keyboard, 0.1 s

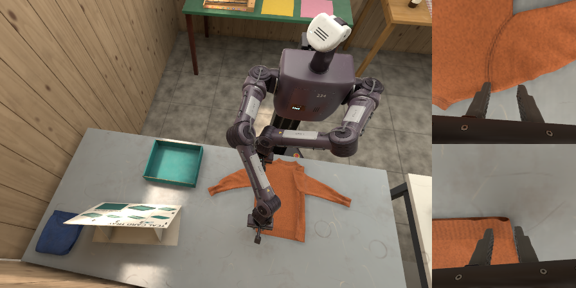R 170 1190 184, 5 100 -8, -98 6 16, 30. L 197 1173 505, 0 100 0, -98 0 17, 38. Base. Camera 1231, -2 88 47, 100 3 0

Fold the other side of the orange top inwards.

R> f9 L> f14 x3
